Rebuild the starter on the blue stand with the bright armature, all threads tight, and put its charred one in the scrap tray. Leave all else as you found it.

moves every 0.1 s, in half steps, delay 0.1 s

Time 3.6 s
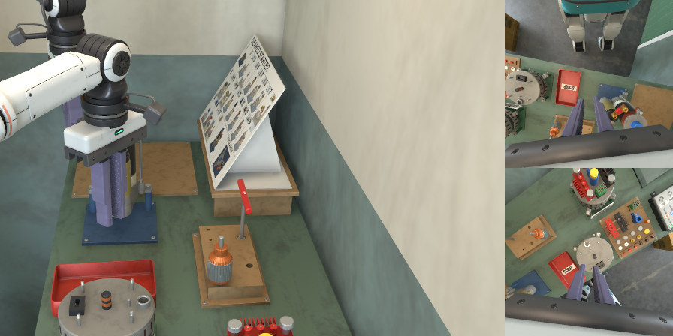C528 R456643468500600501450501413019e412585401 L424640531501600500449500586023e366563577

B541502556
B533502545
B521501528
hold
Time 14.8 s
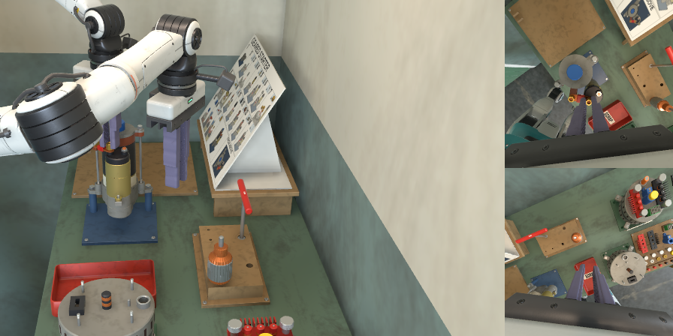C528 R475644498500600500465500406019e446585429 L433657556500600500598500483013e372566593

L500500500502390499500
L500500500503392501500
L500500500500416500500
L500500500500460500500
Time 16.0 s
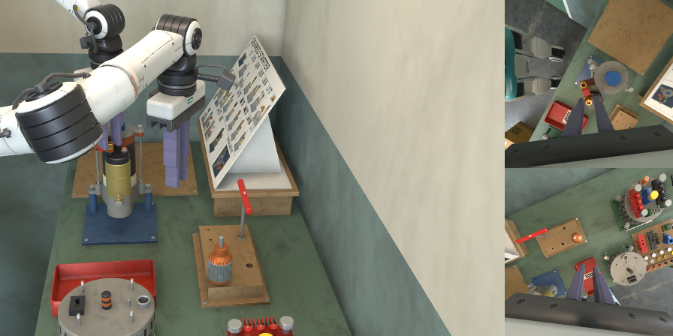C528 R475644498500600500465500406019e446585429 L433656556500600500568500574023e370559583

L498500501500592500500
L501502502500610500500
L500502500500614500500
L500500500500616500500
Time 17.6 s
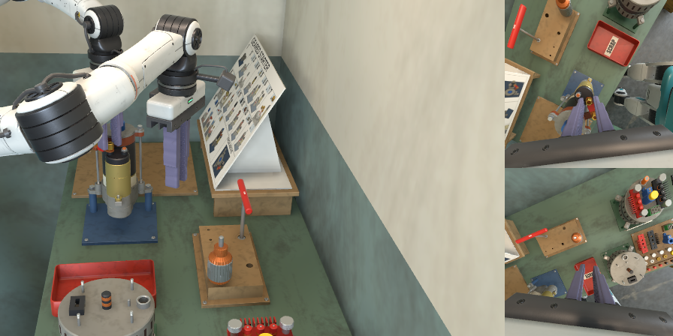C528 R475644498500600500465500406019e446585429 L433657556500600500422500438023e377581605

L500500500498614501500
L500500500498616501500e505518507
L500502500500616500500
L499500498500614500500
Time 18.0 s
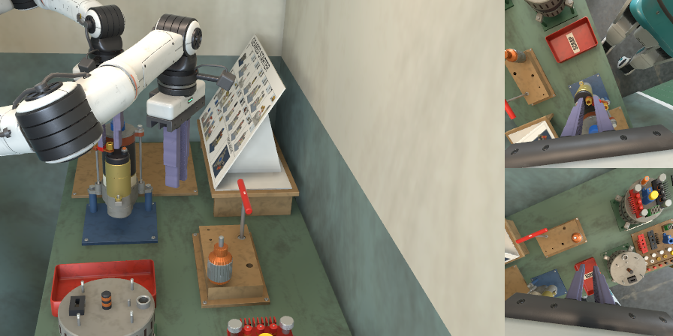C528 R475644498500600500465500406019e446585429 L433657556500600500402500520023e378587607

L500500500500614500500
L500500500500616500500
L500500500500608500477
L500500500500566500500
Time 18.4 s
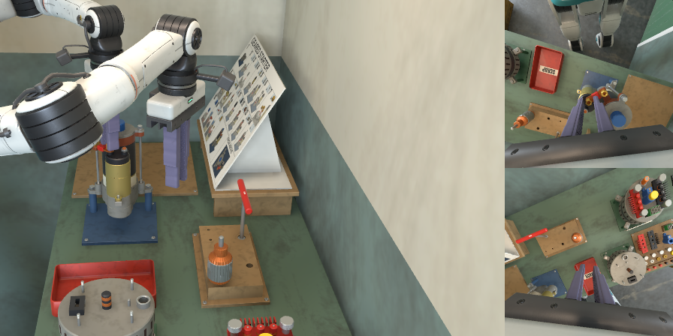C528 R475644498500600500465500406019e446585429 L433657556500600500452500588023e380592608

L500500500500524500500
hold
L500500500500490500500
L500500500500450500500e498482494
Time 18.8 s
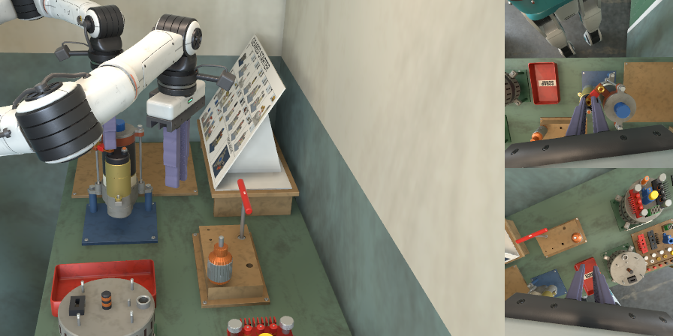C528 R475644498500600500465500406019e446585429 L433657556500600500469500595013e380593609

L500500500500408500500
L500500500502388499500
L500500500500386500500
L500500500500386500500
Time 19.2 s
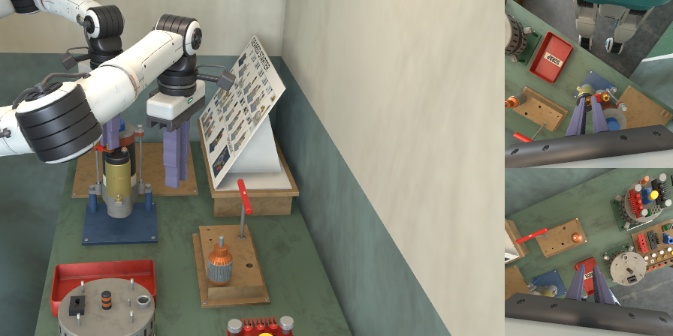C528 R475644498500600500465500406019e446585429 L433657556500600500416500554013e379590608

L500500500500384500500
L500500500500384500500
L500500500500386500500e494472490
L500500500500386500500
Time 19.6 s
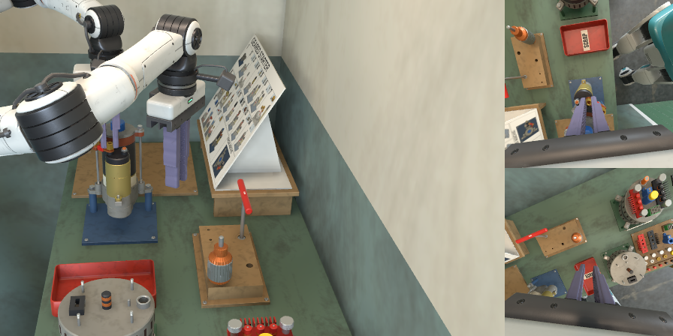C528 R475644498500600500465500406019e446585429 L433657556500600500404500471013e378586607

L500500500500384500500
L500500500500384500500
L500500500500384500500
L500500500500386500500e493470481
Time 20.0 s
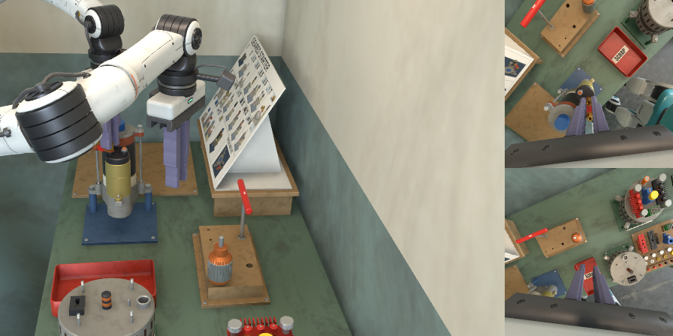C528 R475644498500600500465500406019e446585429 L433657556500600500461500408013e377580604

L500500500500386500500
L500500500500384500500
L500500500501384502500
L500500500501386502500
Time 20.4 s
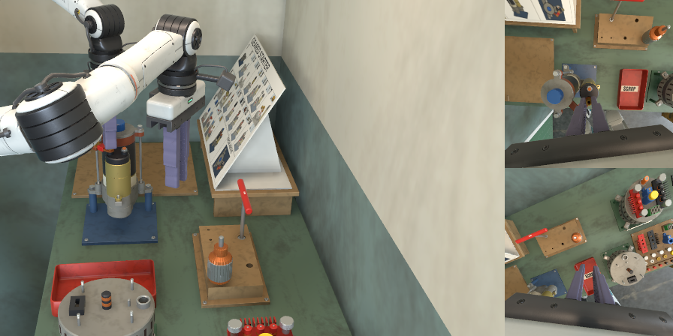C528 R475644498500600500465500406019e446585429 L433656556500600500545500411013e375574600

L500500500502386499500e490466469
L500500500502384499500
L500500500500384500500
L500500500500386500500
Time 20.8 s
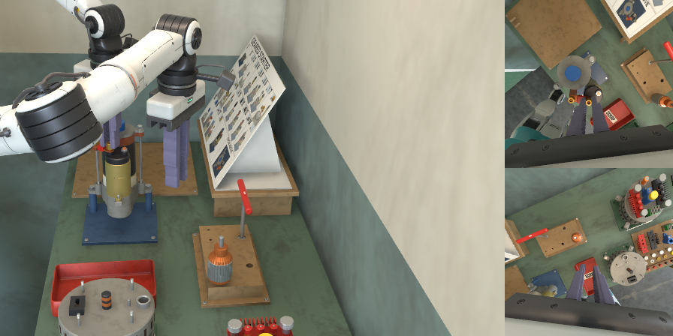C528 R475644498500600500465500406019e446585429 L433656556500600500598500478013e373567595

L500500500501386502500
L500500500501384502500
L500500500502392499500
L500500500502434499500
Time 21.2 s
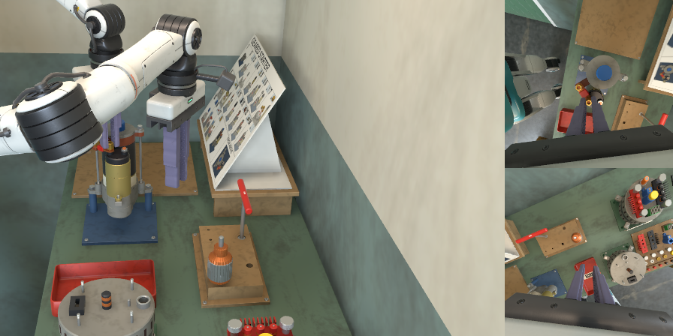C528 R475644498500600500465500406019e446585429 L433656556500600500580500560013e371562587

L500500500501478502500
hold
L500500500500500500500
hold
hold
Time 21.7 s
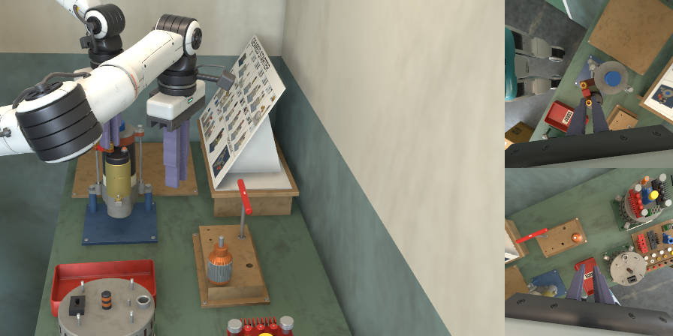C528 R475644498500600500465500406019e446585429 L433656556500600500567500574013e370560584

L500500500500500500510
hold
hold
hold
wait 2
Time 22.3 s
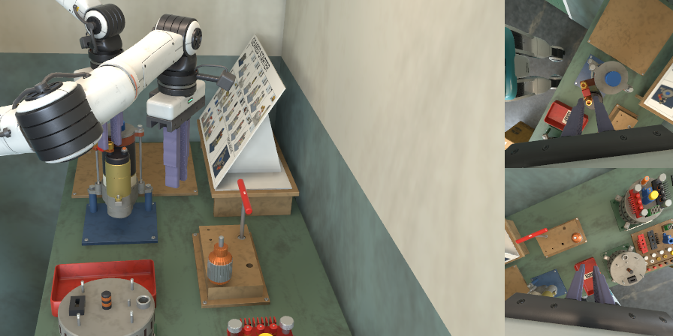C528 R475644498500600500465500406019e446585429 L433656556500600500567500574023e370560584

L500500500500508500500
L500500500500550500500
L500502500500592500500
L500502500500610500500
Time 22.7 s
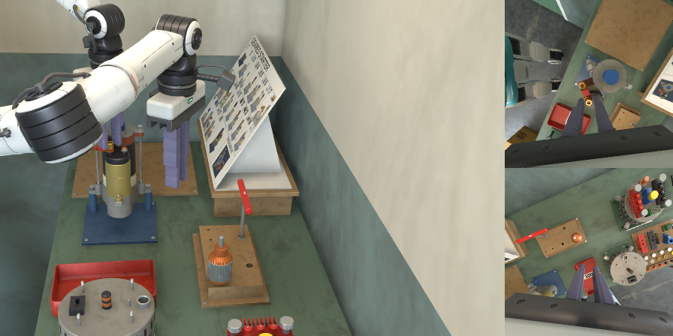C528 R475644498500600500465500406019e446585429 L433656556500600500578500563023e371561586

L500500500500614500500e509524533
L500500500500616500500
L500500500500616500500
L500500500500614500500
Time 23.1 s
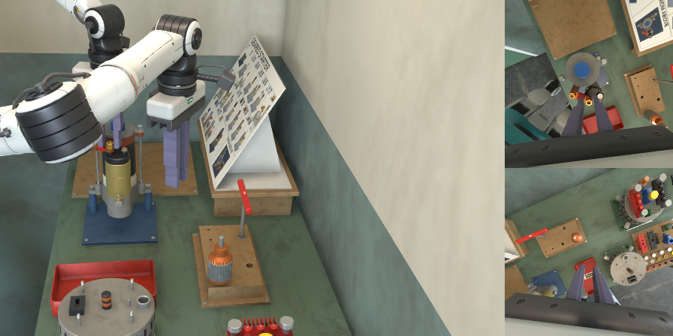C528 R475644498500600500465500406019e446585429 L433657556500600500598500482023e373566593

L500500500500614500500
L500500500500614500500
L500500500500614500500e507526519
L500500500500616500500
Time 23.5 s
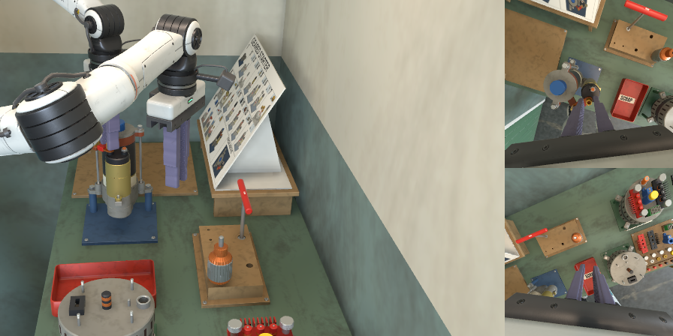C528 R475644498500600500465500406019e446585429 L433656556500600500550500413023e375573600

L500500500500616500500
L501502502500614500500
L500502500500614500500
L500500500501616502500e508524510
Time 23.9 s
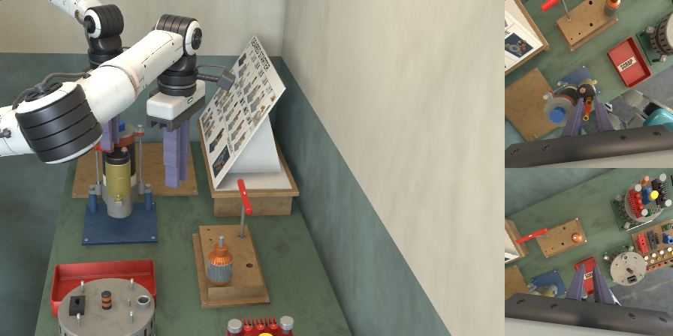C528 R475644498500600500465500406019e446586429 L433657556500600500466500406023e376579604

L500500500501616502500
L500500500500614500500
L500500500498614501500
L500500500500616500500e506518504
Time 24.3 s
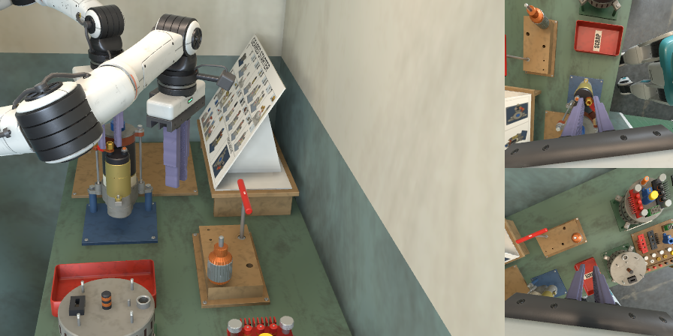C528 R475644498500600500465500406019e446585429 L433656556500600500406500466023e378585606

L500500500500616500500
L499500498500614500500
L500502500500614500500
L500500500500616500500
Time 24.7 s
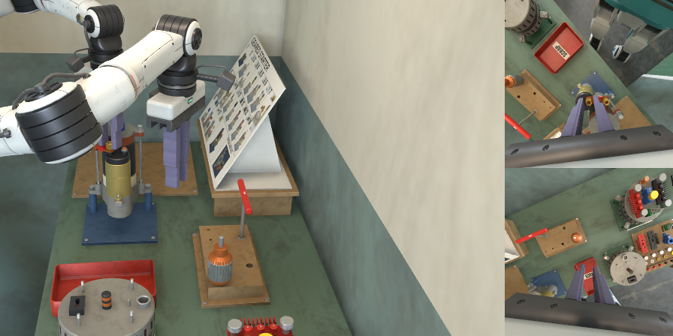C528 R475644498500600500465500406019e446585429 L433656556500600500413500550023e379590608

L500500500501608502477
L500500500500566500500e502504499
L500500500500524500500
hold
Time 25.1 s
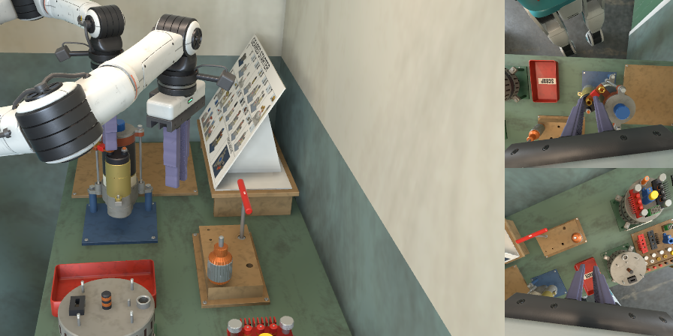C528 R475644498500600500465500406019e446586429 L433657556500600500468500595023e380593608

hold
hold
L500500500500490500500
L500500500500450500500
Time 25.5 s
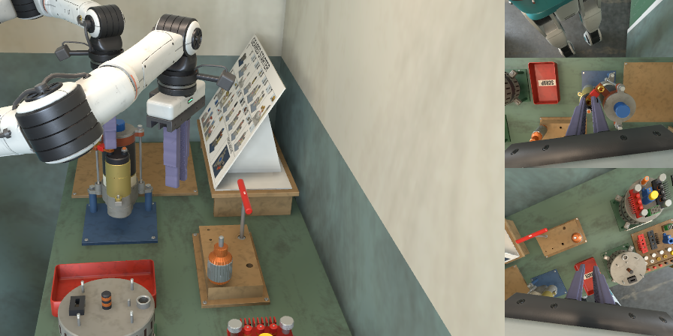C528 R475644498500600500465500406019e446586429 L433656556500600500470500595013e380593608

L500500500500408500500
L500500500500390500500
L500500500500386500500
L500500500500384500500e495476493
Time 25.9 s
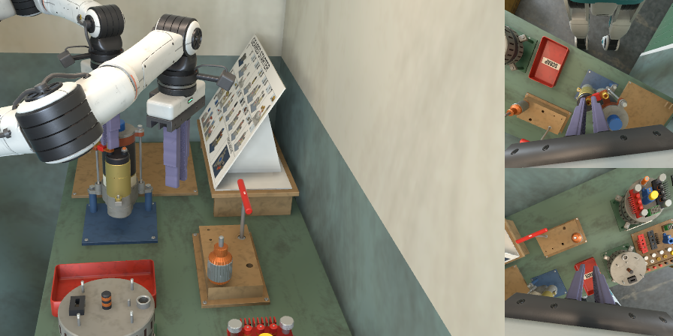C528 R475644498500600500465500406019e446586429 L433656556500600500423500563013e379590608

L500500500500384500500
L500500500500386500500
L500500500500386500500
L500500500500384500500e493472488
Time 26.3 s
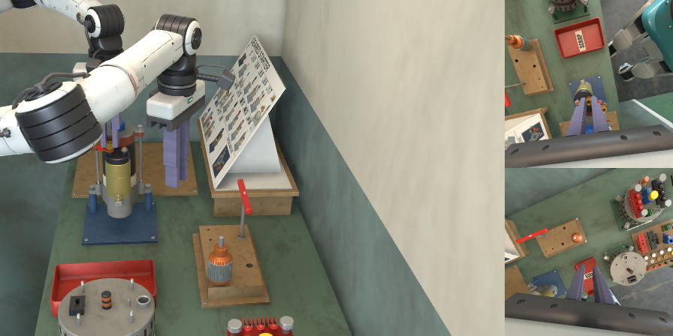C528 R475644498500600500465500406019e446585429 L433656556500600500402500482013e378586607

L500500500500384500500
L500500500502386499500
L500500500502386499500
L500500500500384500500
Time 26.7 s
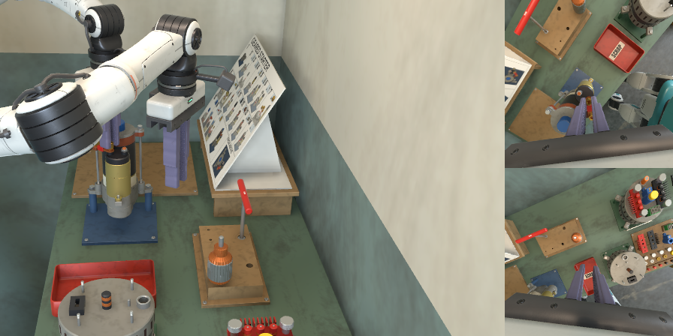C528 R475644498500600500465500406019e446586429 L433656556500600500451500413013e377580604

L500500500500384500500
L500500500500384500500e493468477
L500500500500386500500
L500500500502386499500
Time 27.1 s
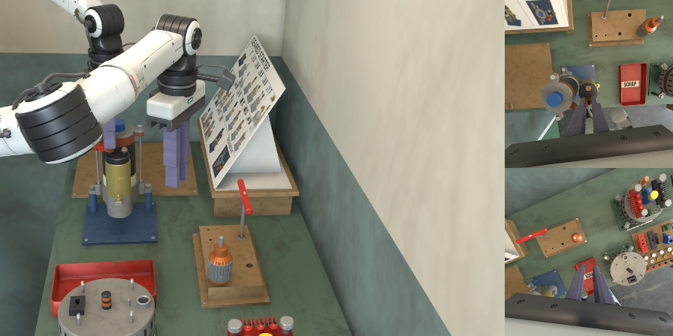C528 R475644498500600500465500406019e446586429 L433656556500600500536500407013e375574601

L500500500501384502500
L500500500500384500500
L500502500502386499500
L501502502503386501500
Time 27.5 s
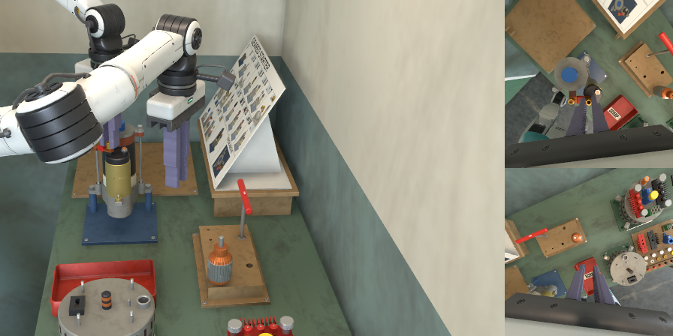C528 R475644498500600500465500406019e446585429 L433656555500600500595500467013e373568595

L501502502501386502500e490470459
L500502500500384500500
L500500500502392499500
L498500501503434501500
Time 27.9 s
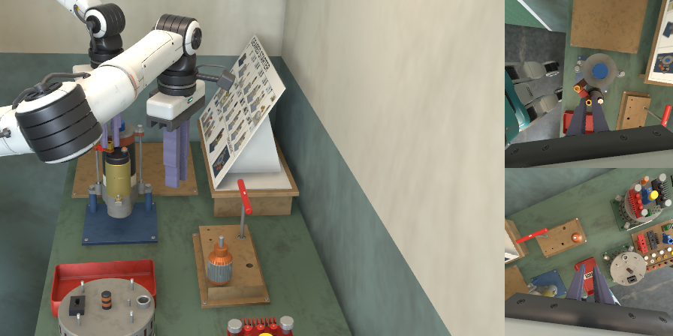C528 R475644498500600500465500406019e446585429 L433656556500600499586500551013e371562587

L498502501501478502500
hold
L498502501500500500500
hold
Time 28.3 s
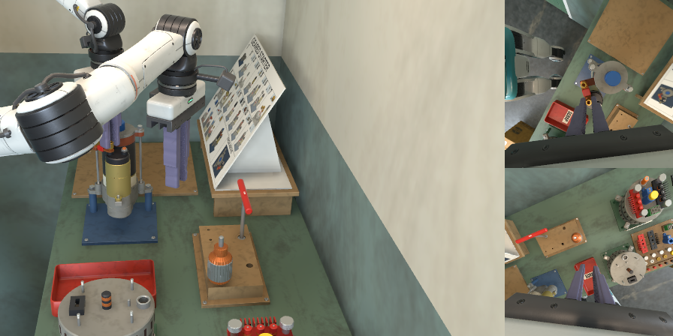C528 R475644498500600500465500406019e446585429 L434656556500600500567500574013e370560584

hold
L500502500501500502510
hold
hold
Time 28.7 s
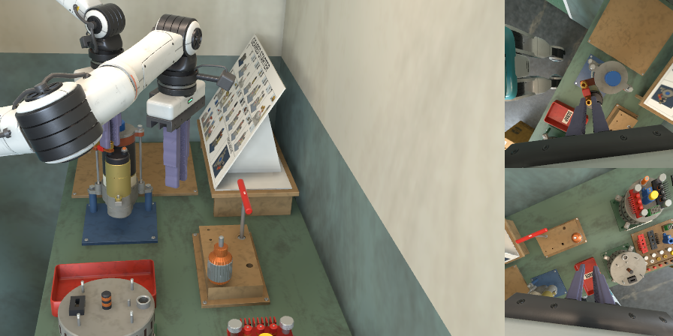C528 R475644498500600500465500406019e446585429 L434656556500600500567500575013e370560584

L498502501500502500500
hold
hold
L502498499500508500500
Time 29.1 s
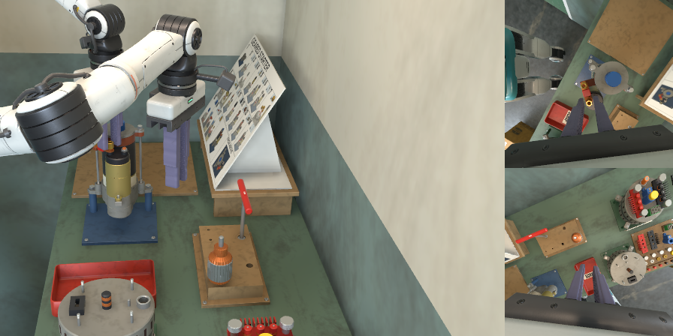C528 R475644498500600500465500406019e446585429 L433657556500600500567500574023e370560584

L502498499500548500500
L500500500500592500500
L501500502500612500500
L501500502500614500500
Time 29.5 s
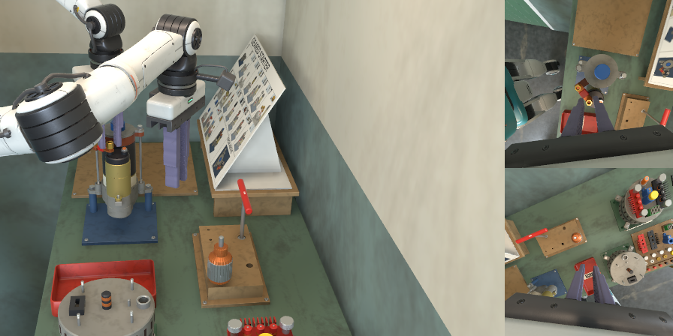C528 R475644498500600500465500406019e446585429 L433656556500600500593500536023e371562587

L500500500500614500500
L499500498500614500500
L500500500498614501500
L500500500498616501500
